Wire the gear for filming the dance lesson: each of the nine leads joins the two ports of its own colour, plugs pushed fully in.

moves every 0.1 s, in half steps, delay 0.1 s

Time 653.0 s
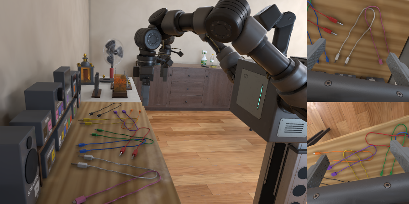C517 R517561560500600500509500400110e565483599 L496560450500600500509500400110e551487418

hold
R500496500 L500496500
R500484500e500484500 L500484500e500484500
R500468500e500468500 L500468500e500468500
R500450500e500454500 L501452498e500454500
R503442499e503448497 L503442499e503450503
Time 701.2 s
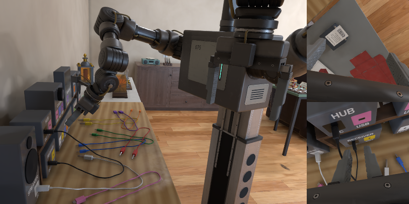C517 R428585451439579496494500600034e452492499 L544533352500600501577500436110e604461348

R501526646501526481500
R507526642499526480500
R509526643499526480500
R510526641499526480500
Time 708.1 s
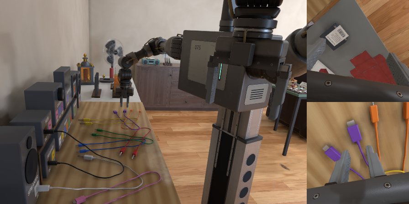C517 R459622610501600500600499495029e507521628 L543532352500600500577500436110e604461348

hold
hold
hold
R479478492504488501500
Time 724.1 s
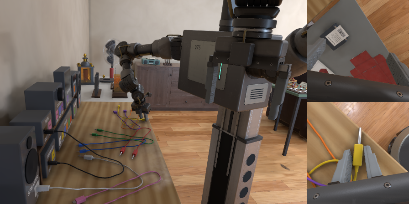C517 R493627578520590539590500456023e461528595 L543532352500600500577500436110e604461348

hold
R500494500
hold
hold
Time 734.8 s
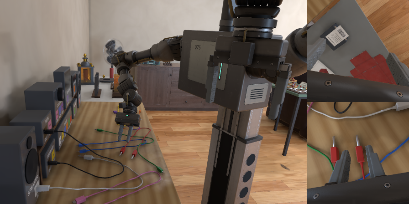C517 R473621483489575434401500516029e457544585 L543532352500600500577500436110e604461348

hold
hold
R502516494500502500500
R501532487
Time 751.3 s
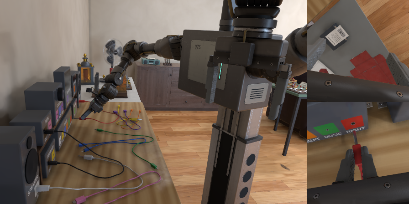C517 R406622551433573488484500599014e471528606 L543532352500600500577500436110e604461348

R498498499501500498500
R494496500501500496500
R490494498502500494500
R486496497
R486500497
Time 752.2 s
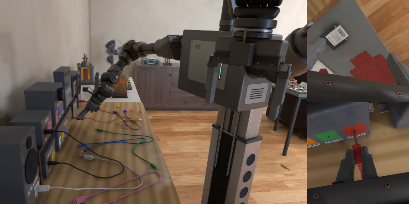C517 R402622550435575489484500599014e468528604 L543532352500600500577500436110e604461348

R493498497
hold
hold
hold
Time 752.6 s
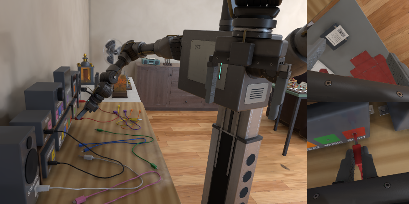C517 R401622550435575490484500599014e468529604 L543532352500600500577500436110e604461348

R486498497
R474498494
R464498493
R461498491e480498479
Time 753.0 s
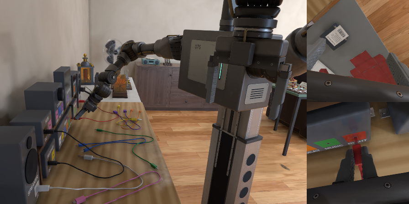C517 R398622549436576490484500599014e467529602 L543532352500600500577500436110e604461348

R456498492
R448496491
R445496492
R448496491 L487502499
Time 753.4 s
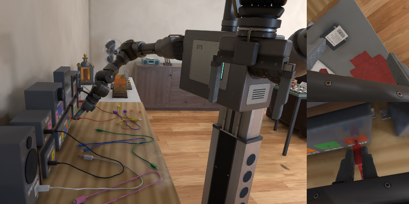C517 R397622549438578490483499598014e465528600 L545532353500600500577500436110e604461348

R472496494
R497494497
R503494499
R509494499 L498500499
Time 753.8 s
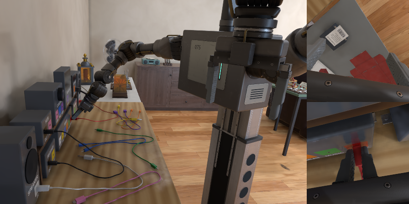C517 R395622549437577490484499599014e464528600 L543532352500600500577500436110e604461348

hold
hold
R507494498
L503500499
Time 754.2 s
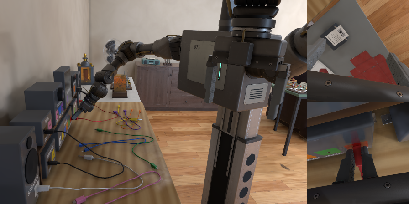C517 R395622549436576490484499599014e465529600 L543532352501600500577500436110e604461348

hold
R508494501499500502511
L504500500
R508494501
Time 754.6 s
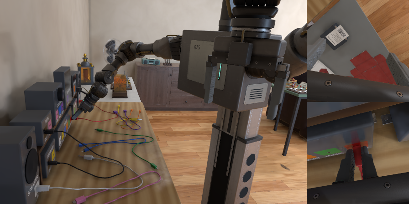C517 R395622549435576490484500599025e465528601 L543532352501600500577500436110e604461348

R504496500 L504500500
R515488501
R537466504
R568444501499498502500 L500500500
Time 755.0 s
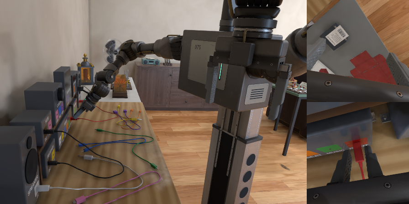C517 R398619549435575490484500599025e468527603 L543533352500600500577500436110e604461348

R596432490499496504500
R609442467500494506511
R611462440502492507500
R607496428500494504500
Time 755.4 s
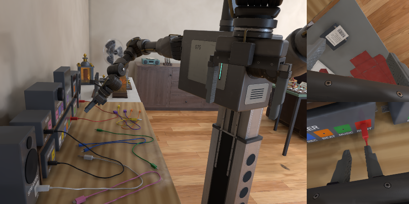C517 R418608544432573487480499598036e475524611 L544532353500600500577500436110e604461348

R603532433498498499500
R585558451498504495500
R561570474500506494500e469548462
R531558491
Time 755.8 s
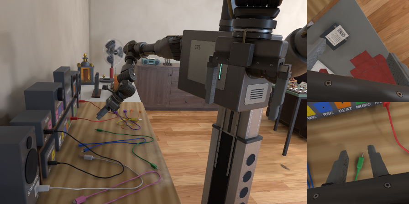C517 R435616534434574487481500598036e469532604 L543532352500600500577500436110e604461348

R513532499501502498500
hold
hold
hold
R500500500
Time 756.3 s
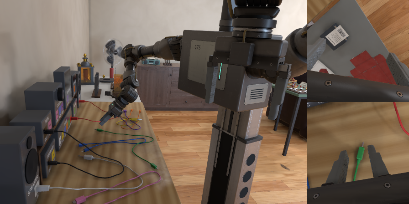C517 R437621533434574488482500598036e468534603 L543532352500600500577500436110e604461348

hold
R498504499500504500495
R496510499500512500500
R494514498500518500500
R494516498501520498500
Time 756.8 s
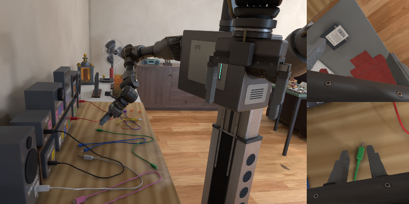C517 R436622533434574491487500599031e466536600 L543532352500600500577500436110e604461348

R492516499500520500500e466510450
R491524501500518500500e469518454
R492536503500516500500
R500542504
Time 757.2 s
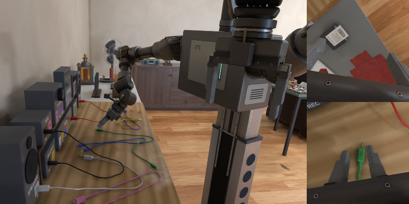C517 R434625533433574499499500600031e461539592 L543533352500600500577500436110e604461348

R501534503500504500469
R501520503
hold
hold
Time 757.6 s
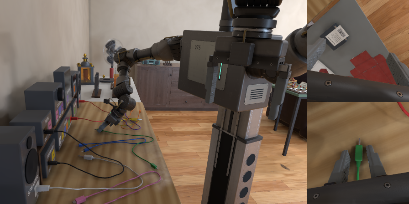C517 R435631533433574502503500600018e460540590 L543532352500600500577500436110e604461348

hold
hold
hold
hold
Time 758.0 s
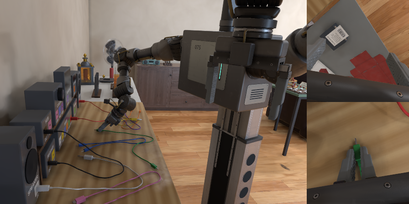C517 R435631533433574502502500600011e460540590 L543532352500600500577500436110e604461348

R497476501
R495450507
R491436524500498500500e527478542
R482438547502496501500e548466570
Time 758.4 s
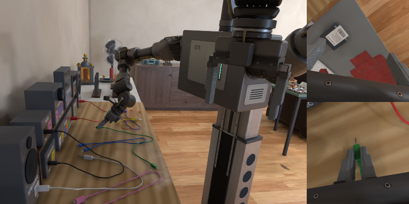C517 R434624535433574500501501600011e462538594 L543533352500600500577500436110e604461348

R474444567502494501500e569450589
R463450584500492500500
R453458600499488502500
R442470613499486502500
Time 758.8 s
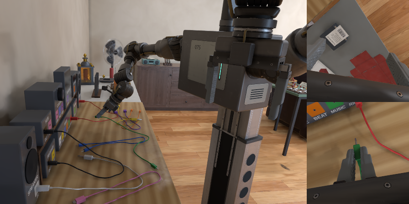C517 R427615550434575498497500600011e476527611 L543532352500600500577500436110e604461348

R437482619499486504500
R431496617499488502500
R426508613499488502500
R420522598499490502500
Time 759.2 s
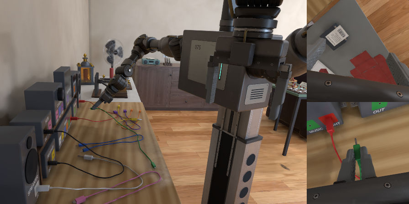C517 R414613573433574492488500599011e487518619 L543532352500600500577500436110e604461348

R415536576500492500500
R423546545500494500500
R436544516
R460534499
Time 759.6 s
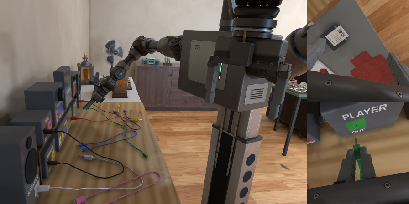C517 R399621583433573488483501599011e482523616 L543532352500600500577500436110e604461348

hold
R496504499
hold
hold
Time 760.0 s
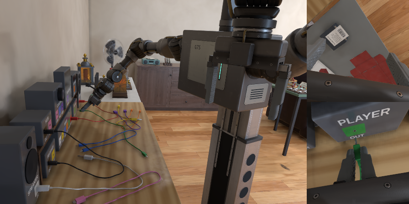C517 R397623583433573489483500599011e480525614 L543532352500600500577500436110e604461348

R490500498
R482500497
R478500496
R480500497
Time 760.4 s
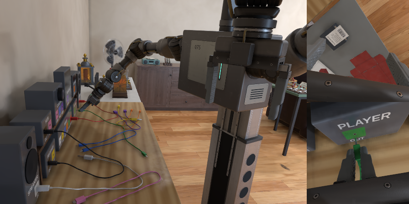C517 R394623583433574488483500599011e478526613 L543532352500600500577500436110e604461348

R474498496
R467498496
R455500494
R453502493
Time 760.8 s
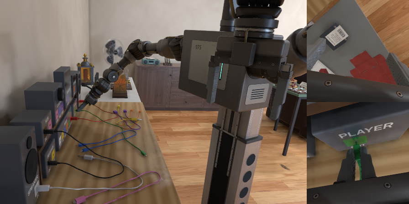C517 R389623582434574488483500599011e476528611 L544532352500600500577500436110e604461348

R464502495
R467500496500502504500
R480500497 L491500501
R493500497
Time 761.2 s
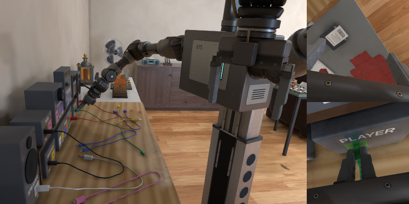C517 R389623582435575489483500599011e476528611 L544532352500600500577500436110e604461348

R501500498
R503500499
R504500500 L498502499
hold
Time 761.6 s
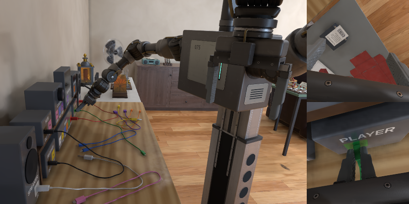C517 R389623582433574490484500599011e476528611 L543532352500600500577500436110e604461348

hold
R503500499
hold
R504500500500500500511
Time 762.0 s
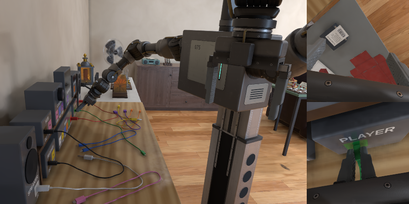C517 R389623582433573489484500599011e476528611 L543533352500600500577500436110e604461348

hold
hold
R501498498
R513486499
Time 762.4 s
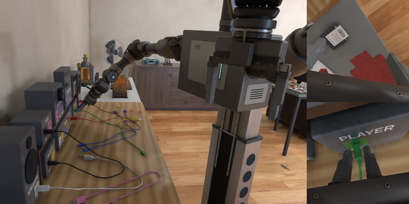C517 R390623582433573489484500599022e477527611 L543533352500600500577500436110e604461348

R538464502
R561446485501498498500
R577438450500494494500
R575446411501490492496
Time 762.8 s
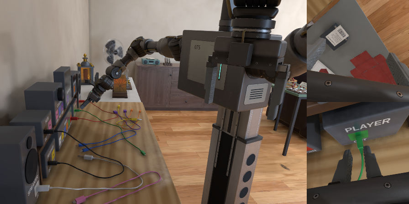C517 R400614579434574489483500599022e483521617 L543532353500600500577500436110e604461348

R565462386502490490500 L501500498
R552478370502490488500
R546488363503488486500
R540496363503488486500e434532449
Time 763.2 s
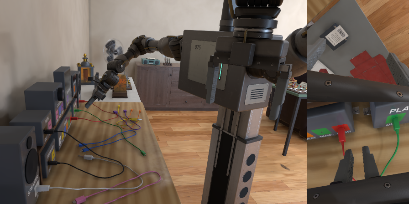C517 R411608555441579485476500597018e480521615 L543533352500600500577500436110e604461348

R538500362503488486500e421532433
R533504358502488488500e412532412
R532510360504488489500
R531516360505488487500
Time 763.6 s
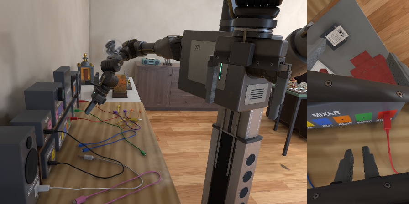C517 R418609532447583483469500595018e469526605 L543532352500600500577500436110e604461348

R528518361505490487500
R526524366504490489500
R525532368504490489500
R522540386504490491500e455526382
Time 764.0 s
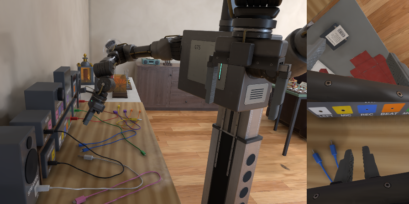C517 R424614503456588482461500592018e450535575 L543532352500600500577500436110e604461348

R516548414503494493500e473528408
R509542448501496496500
R504526478
hold
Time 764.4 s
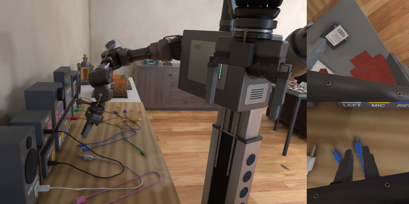C517 R426621490460590482458500591018e446539561 L543533352500600500577500436110e604461348

hold
hold
hold
hold
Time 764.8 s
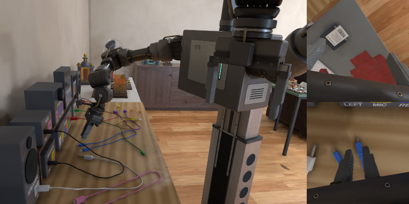C517 R426622490460590482458500591018e446539562 L543532352500600500577500436110e604461348

R496516499
R493530497
R493540497501498498500
R492538499
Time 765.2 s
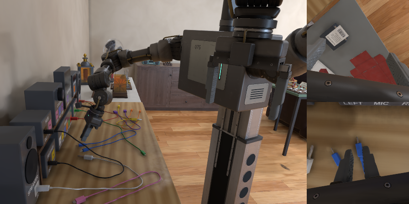C517 R425626490460590482458500591018e447542561 L543532352500600500577500436110e604461348

R496536500
R500528500
hold
hold
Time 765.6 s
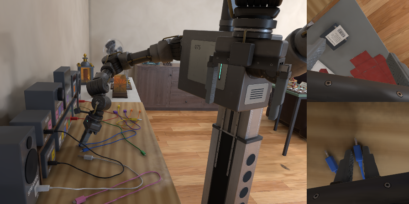C517 R424632490461590482458500591018e448545561 L543532352500600500577500436110e604461348

R500500500
R500500500500500500482
hold
hold
hold
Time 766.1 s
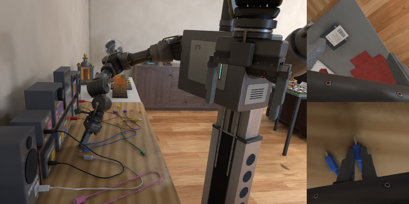C517 R424632490461590482458500591011e448545561 L543532352500600500577500436110e604461348

hold
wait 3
R498476499501500498500
R504452501503500493500
R530442512511500476500
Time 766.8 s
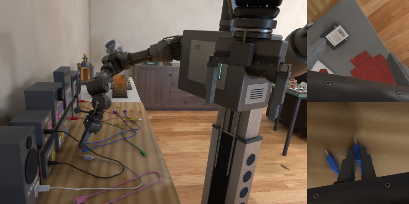C517 R424628490462591482457500590011e447543561 L543532352500600500577500436110e604461348

R560452527520500459500e479448471
R572464534528500444500e476438456
R572474534530498439500e476430446
R567480532531498437500e478426436
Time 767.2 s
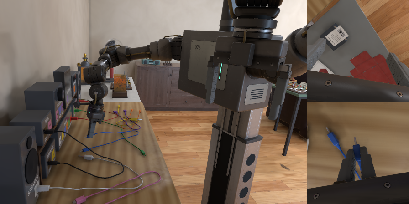C517 R436620495493600496457500590011e443532554 L543532352500600500577500436110e604461348

R566482530530496439500e484436431
R571480534524494454500e488444448
R580476537515490472500e495448481
R589474543508486486500e497454507
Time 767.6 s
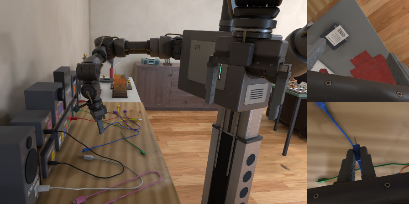C517 R450617501523597512453500588011e441520545 L543533352500600500577500436110e604461348

R593472542502484494500
R594474540501482498500
R593476536501480498500
R595478526501476498500
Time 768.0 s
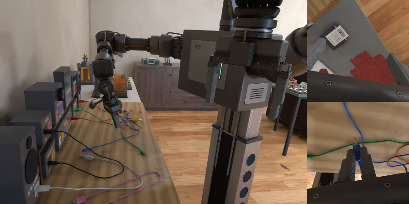C517 R468611509523596516443500582011e441516550 L543532352500600500577500436110e604461348

R597480516501474498500e496494471
R598484501501472498500e494480431
R597488488501470498500e496480400
R588496465500468500500e499500375
